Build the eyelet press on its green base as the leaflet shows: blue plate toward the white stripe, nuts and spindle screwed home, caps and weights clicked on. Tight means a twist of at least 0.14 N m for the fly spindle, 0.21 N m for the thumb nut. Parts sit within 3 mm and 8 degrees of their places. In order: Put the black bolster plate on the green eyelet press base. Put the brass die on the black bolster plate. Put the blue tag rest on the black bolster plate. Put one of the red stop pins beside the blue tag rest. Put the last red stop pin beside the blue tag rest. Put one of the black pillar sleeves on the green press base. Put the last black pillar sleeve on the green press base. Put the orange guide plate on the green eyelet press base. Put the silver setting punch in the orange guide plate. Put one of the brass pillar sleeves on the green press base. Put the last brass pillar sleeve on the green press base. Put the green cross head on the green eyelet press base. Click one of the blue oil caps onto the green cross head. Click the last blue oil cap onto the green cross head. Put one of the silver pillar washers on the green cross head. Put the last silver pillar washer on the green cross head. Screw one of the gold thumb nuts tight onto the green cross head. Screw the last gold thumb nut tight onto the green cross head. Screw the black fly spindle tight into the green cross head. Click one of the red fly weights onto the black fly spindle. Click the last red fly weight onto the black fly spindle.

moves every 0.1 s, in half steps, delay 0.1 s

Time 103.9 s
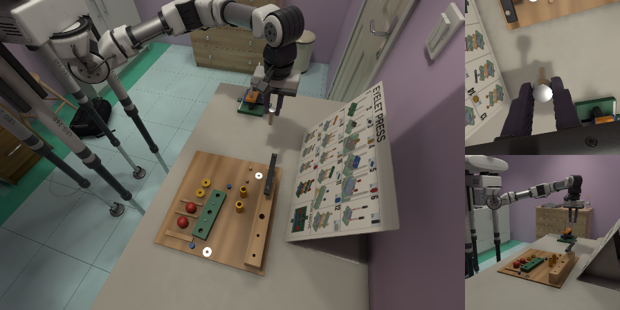C553 R524607370500600500405500530021e468563437

R498490635
R494490633
R489490635
R485494634
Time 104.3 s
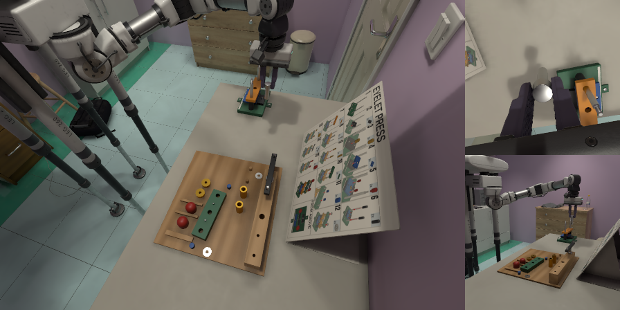C553 R523605398500600500405500531021e458563456

R484502632501502501500
R483530621
R481558608
R485574584
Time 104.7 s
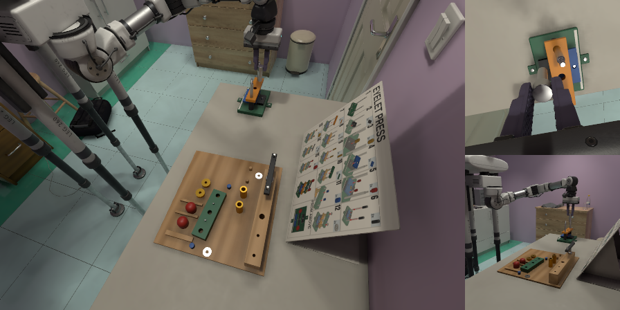C553 R519608424500600500405500531021e446564471

R488570563500500500500
R493554534
R496536516
R500518503
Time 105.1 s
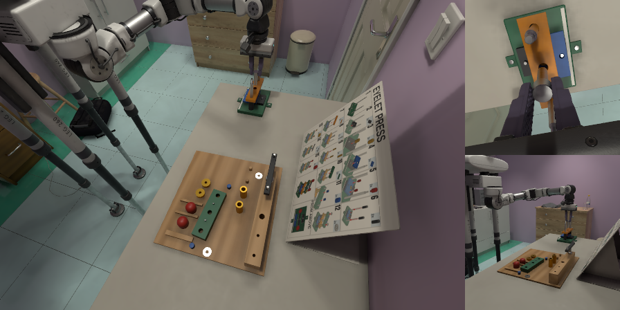C553 R517621435500600500405500532021e439572480

hold
R500498500
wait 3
R500504500
R500508500
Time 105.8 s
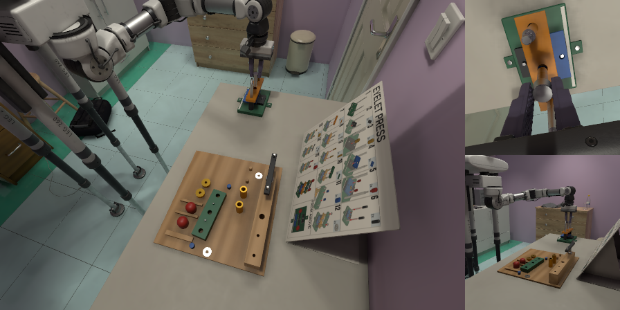C553 R517623435500600500405500532021e439573480

R500512500
R500516500
R500522500
R500530500
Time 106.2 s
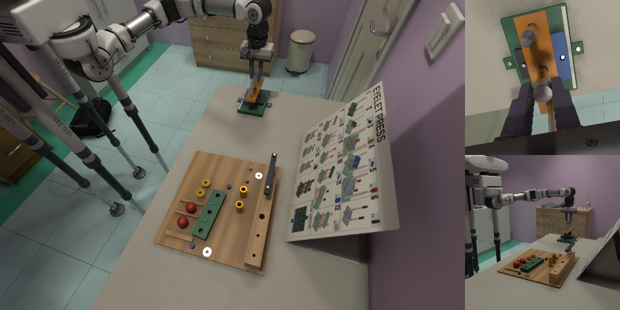C553 R517625435500600500405500532021e439574480

R500538500
R500542500
R500534500
R500522500
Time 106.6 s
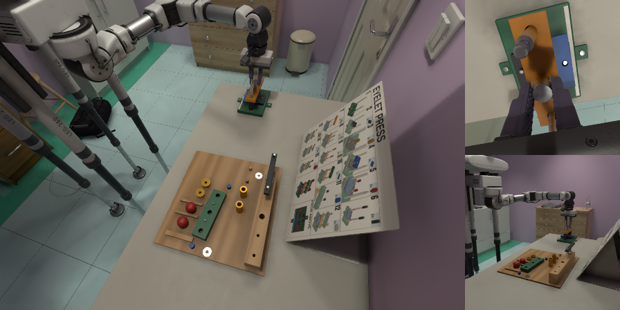C553 R517632435499600500405500532021e439578480

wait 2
R500500500
hold
R500500500500502500510
R500500500500502500509
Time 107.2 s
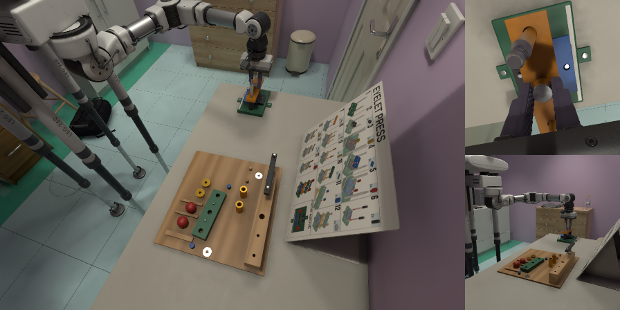C553 R517635435500600500405500532021e439579481

R500500500500500500500
hold
hold
hold
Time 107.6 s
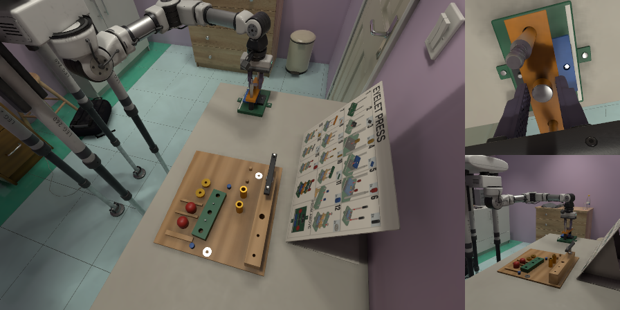C553 R517635435500600500405500532030e439579481

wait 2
R500484500
R499464499
R498432487
R496410472
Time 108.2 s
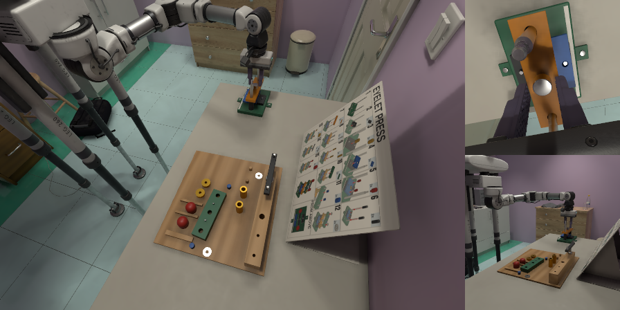C553 R517630435500600500405500532030e439577480

R492404449
R489418427500498500504
R487452403e534478466
R483488389
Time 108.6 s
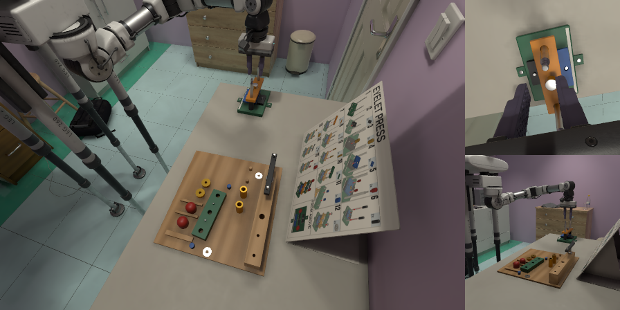C553 R515612423500600500405500531030e442568477

R483516380
R483530378
R481536376499498501500
R481538376
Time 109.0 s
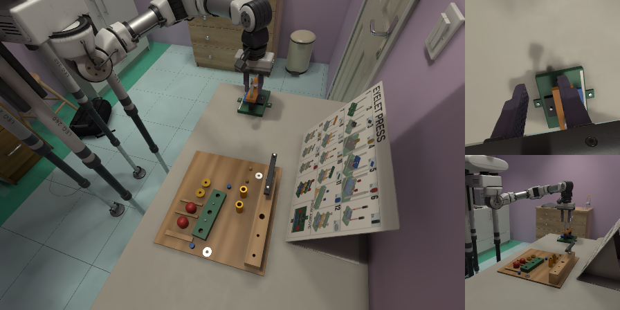C553 R512616399500600500405500531034e451567468

R483536378
R483536378
R483536378499498499500
R483536378
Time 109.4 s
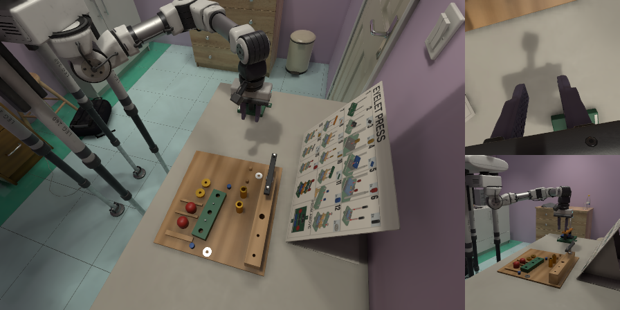C553 R508623373499600500405499530034e461570454

R483536378
R483536378500500500500
R481536379500498500500
R481536379
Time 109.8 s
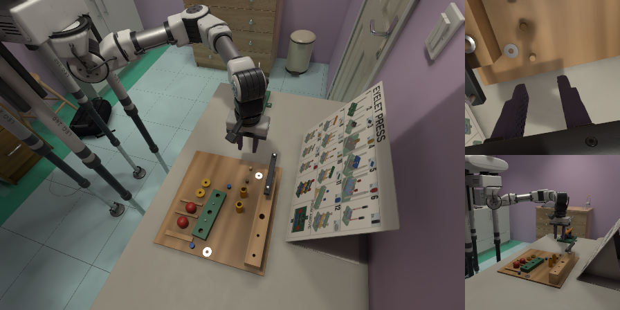C553 R504631348499600501404499529034e470572435

R483534386
R485532401
R489530435
R495528468
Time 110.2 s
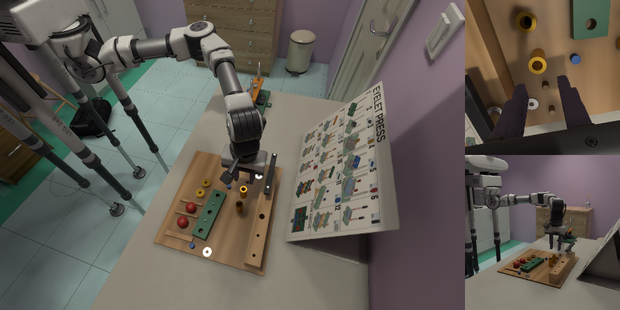C553 R501638326499600501404499528034e474576414

R501518490
hold
R500500500
hold
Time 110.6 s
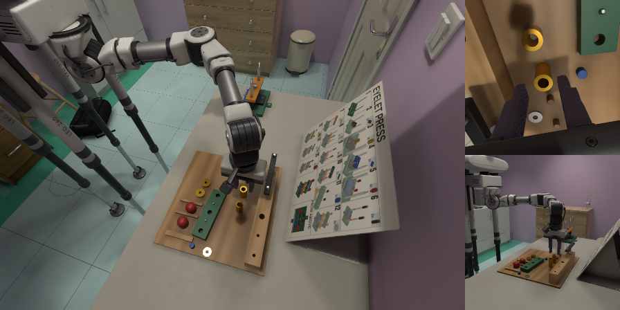C553 R501641324499600501404499528034e474578410

hold
R500500500
R500506500
R500514500
R500524500
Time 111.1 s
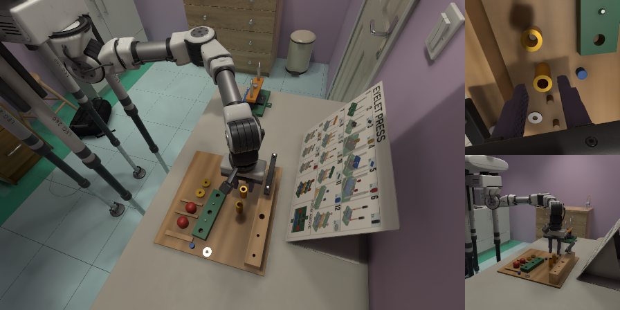C553 R500642324499600500404499528034e474578411

R500530500
R500528500
R500520500
R500512500e501516499
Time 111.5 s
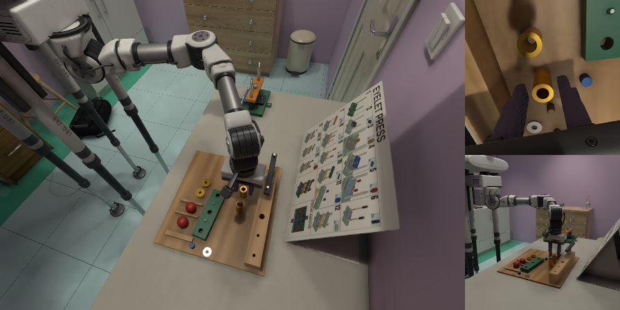C553 R500647324499600500404499528034e475581411

Re499510501
R500502500
hold
R500498500500500500466
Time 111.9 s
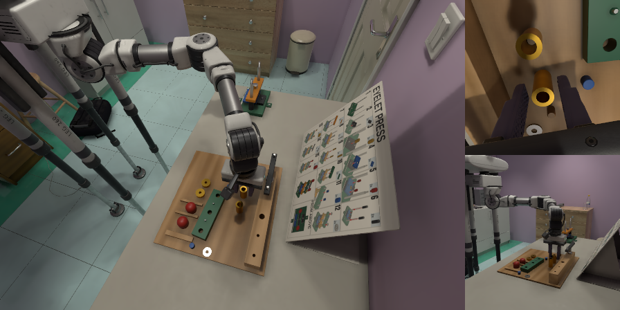C553 R500648324499600500404499528034e475582411

hold
R500500500
hold
hold
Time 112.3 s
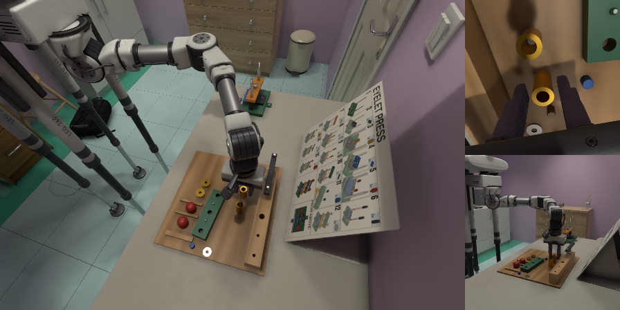C553 R500648324499600500404499528026e475582411

hold
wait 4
R500484500
R500466503
R502442513
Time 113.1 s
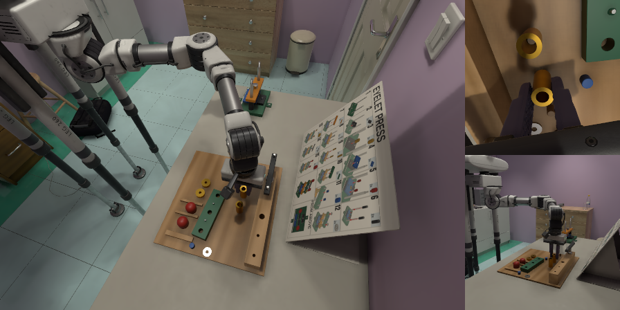C553 R500646324499600500404499528021e475582411

R503428530
R508430562
R512444593
R514456614
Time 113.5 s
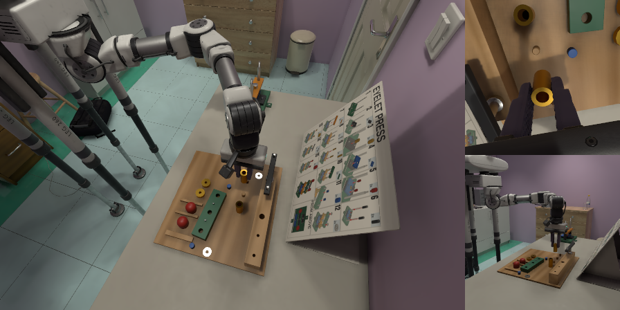C553 R501633333500600500404500529021e474575417

R514458620
R514458620500502500500
R516458618
R514460620501502501500
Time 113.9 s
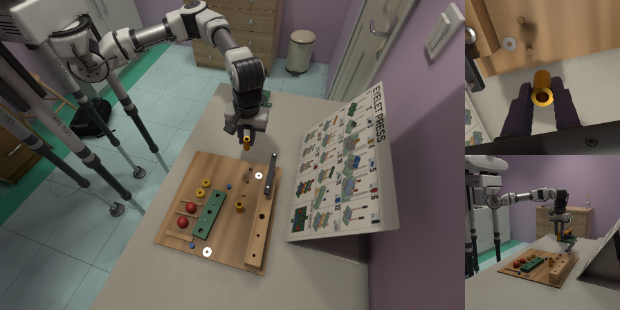C553 R505624357500600499404500529021e469570438

R514460620
R514460620e453494580
R513458618500502500500
R513458618
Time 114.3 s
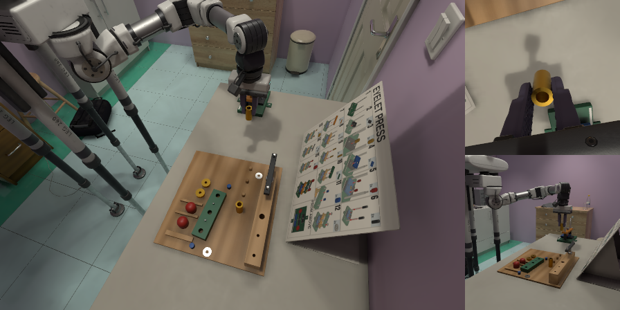C553 R508616382500600500405500530021e460567456

R516458618
R516460618501502501500
R514462617e449472546
R512472604e452466537
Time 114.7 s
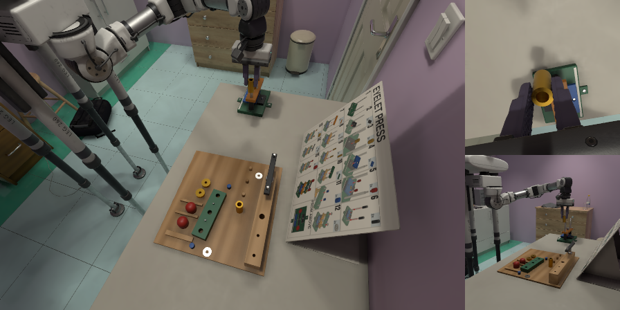C553 R511608406499600499405499532021e449565469

R509486587e459474530
R506506555
R505518527
R502514507
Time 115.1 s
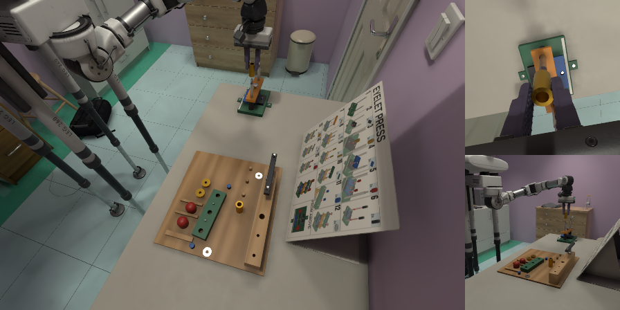C553 R512606421499600500405499532021e441561475

hold
R500500500
hold
hold
hold
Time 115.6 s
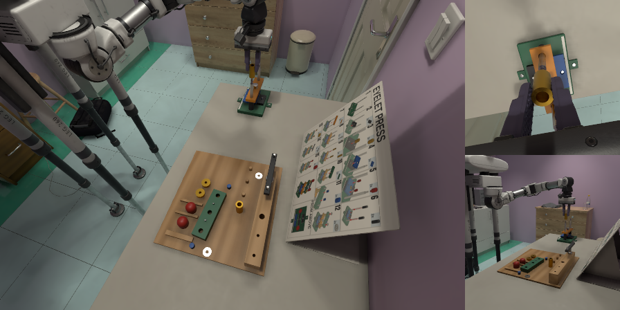C553 R513607422499600500405499532021e441562476

R499504499
R499510499
R500520500
R500526500501502501500
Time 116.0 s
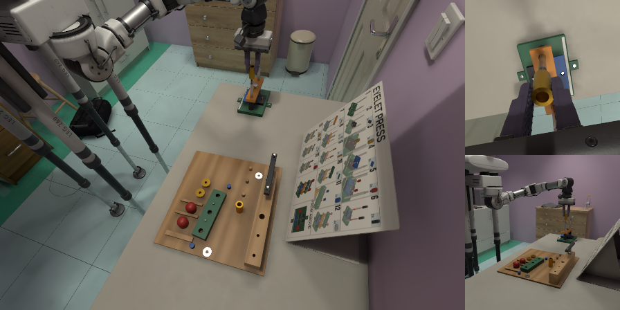C553 R513609422499600500405499532021e441562476

R500528500
R500530500
R500540500
R500554500
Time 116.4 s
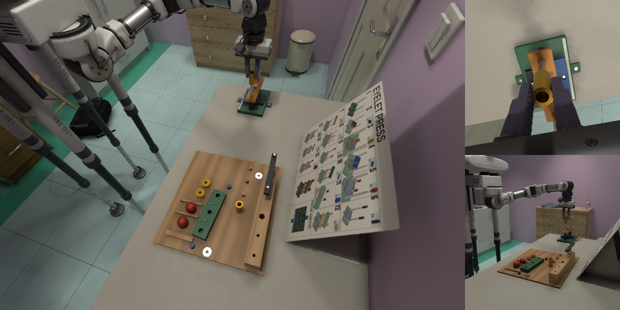C553 R513615422499600501405499532021e441565476

R500564500
R500564500
R500548500
R500530500
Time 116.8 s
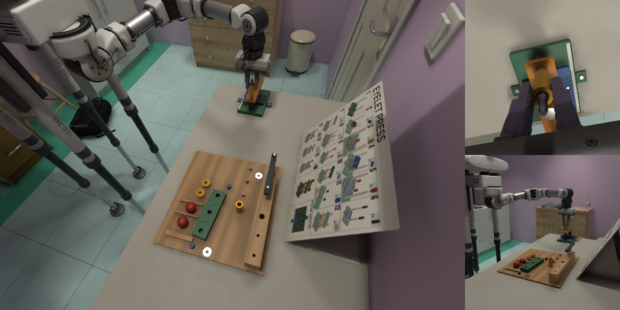C553 R512628422498600501405498532021e442571477

R500512500
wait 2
R500502500500500500510
R500502500500500500509
hold
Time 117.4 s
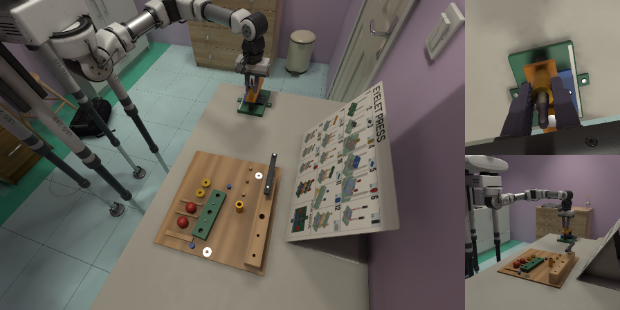C553 R513630422499600500405499532021e442573478

hold
hold
R500500500
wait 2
R500484500
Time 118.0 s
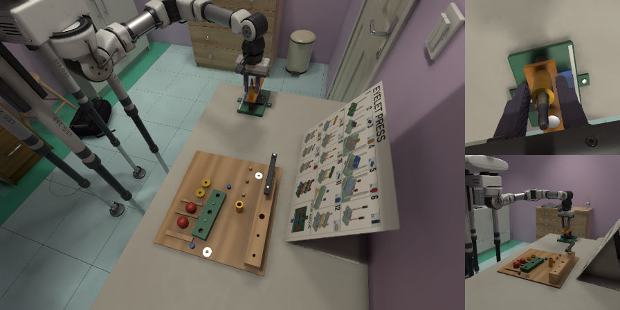C553 R513630422499600500405499532030e442573478

R500462500
R500430497
R498412490
R496422472
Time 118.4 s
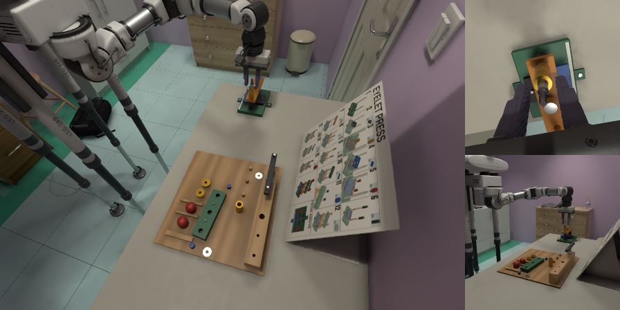C553 R513620421499600500405499532030e442569477

R493450452500498500500
R490488423
R486514397500498500504
R483530380
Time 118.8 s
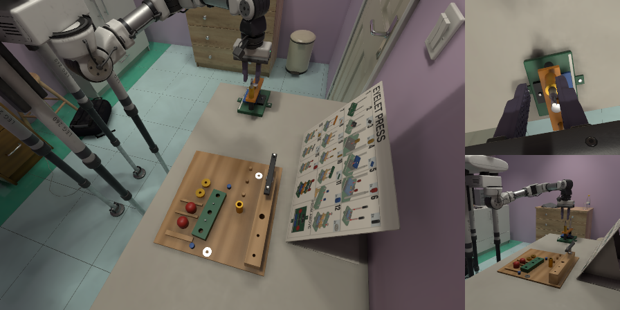C553 R511612409499600500405499532030e445563473

R483534375
R483534372
R483534372499498499500
R483534372
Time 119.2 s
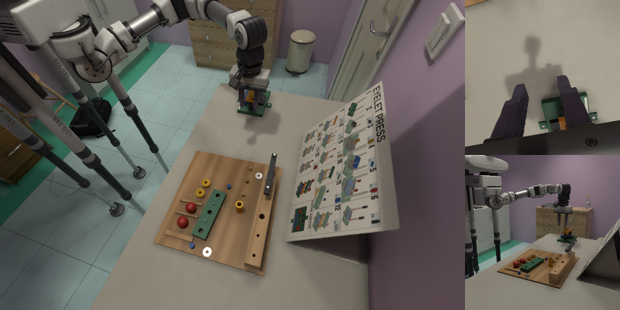C553 R507619384499600501405499531034e456564460

R483532372
R483532372
R483532372499498501500
R481534373
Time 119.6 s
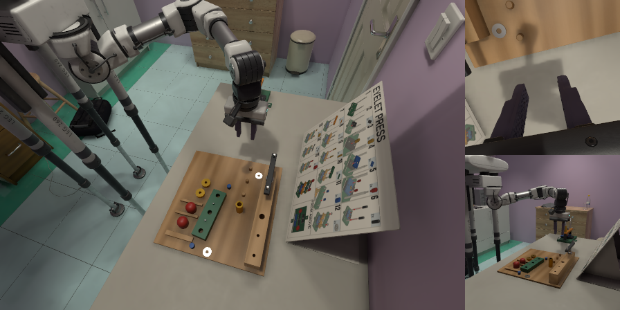C553 R503626357499600501405499530034e466566443

R483534372
R483534372499498499500
R483532375
R483530383
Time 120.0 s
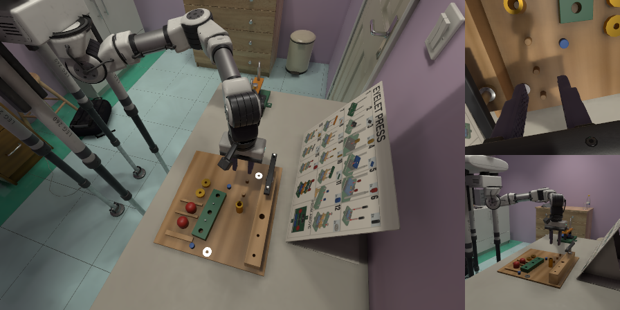C553 R500633331499600501404498528034e473570420

R485528396
R492530430
R496530463
R500520489
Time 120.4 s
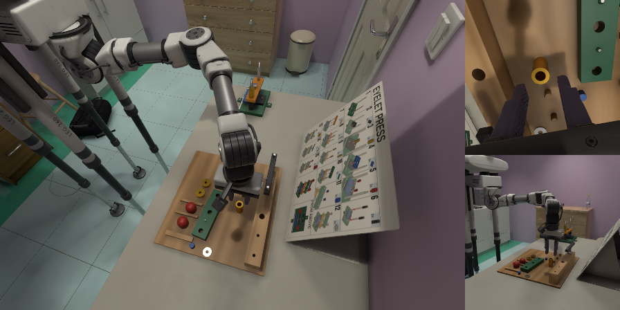C553 R497639313499600501404499528034e474574401

hold
hold
hold
R500508500
R500518500
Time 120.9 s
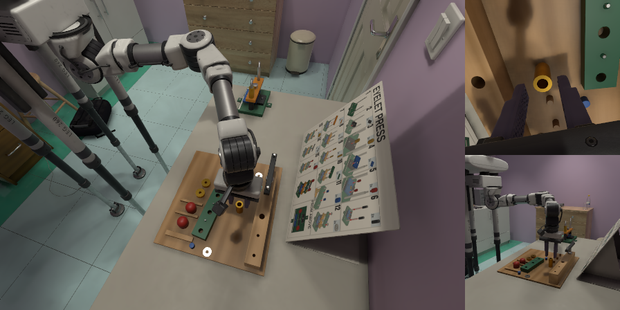C553 R497641312499600500404499528034e474575399

R500528500
R500532500
R500526500
R500516500
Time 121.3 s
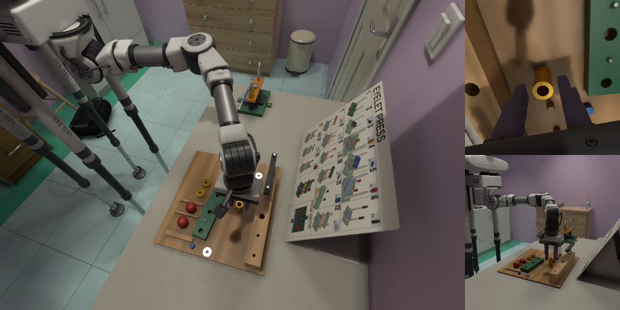C553 R497646312499600500404499528034e474578399

hold
hold
R500500500500500500466
hold
hold
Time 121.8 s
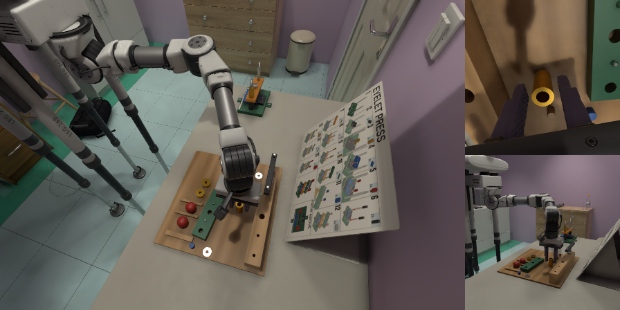C553 R497648312499600500404499528034e474579399

hold
hold
hold
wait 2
R500486500
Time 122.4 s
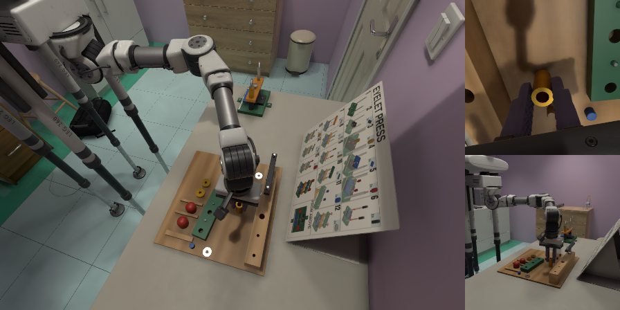C553 R497648312499600500404499528021e474579399

R500466503
R502440513
R505426530
R511434565e499468562
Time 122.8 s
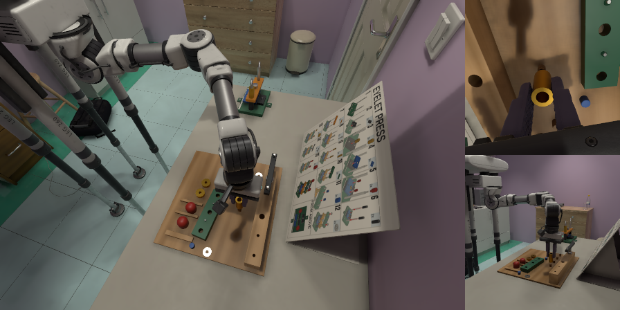C553 R497640314499600500404499528021e474576400

R518448596e498478591
R521460615500500500500
R523462619
R521464621
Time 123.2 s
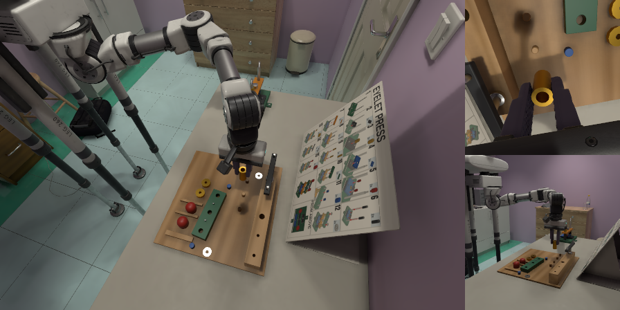C553 R501629333500600499404500529021e473570417

R521464621501502501500
R521462621
R521462621
R521464621
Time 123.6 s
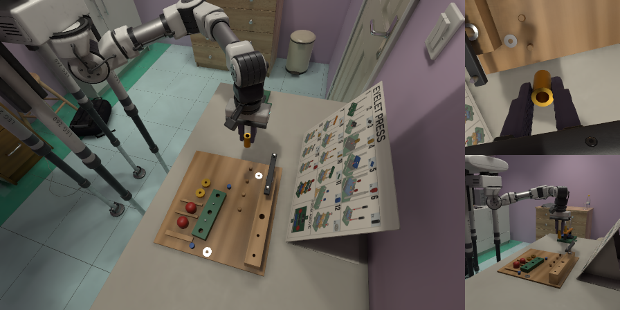C553 R505622358499600500404499529021e468566438

R523464619
R521464621500502500500
R520462620
R521462621
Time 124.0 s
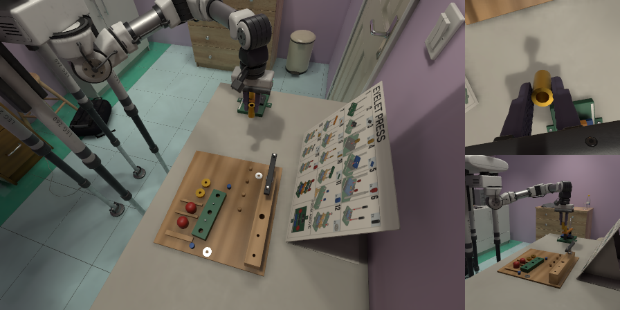C553 R510614383499600499405500530021e459563455

R523462619
R521466621
R521468621
R523476622501502499500
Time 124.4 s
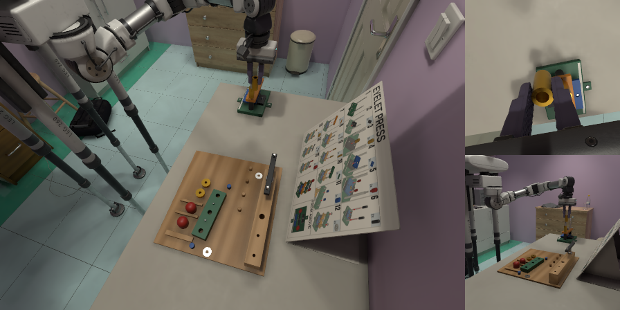C553 R514607408499600499405500531021e449561467

R522486624
R523496625
R522500624
R518502610
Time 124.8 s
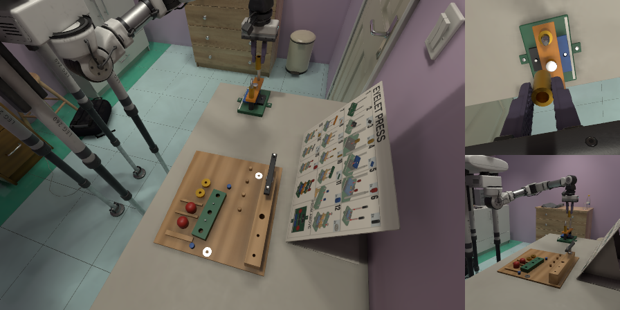C553 R519604433500600499405500531021e441562475

R516504589
R510512553501502501500
R505518527
R502514507
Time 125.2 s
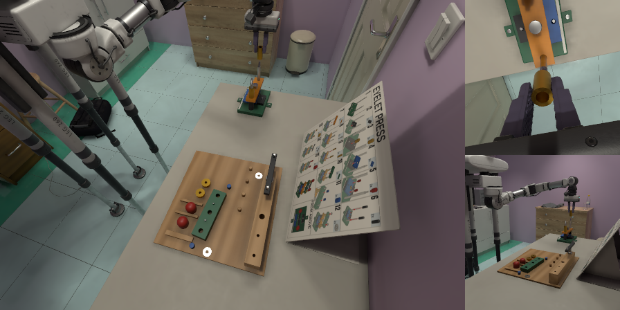C553 R522606449499600499405499532021e438563478

hold
hold
R500500500
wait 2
R500504500
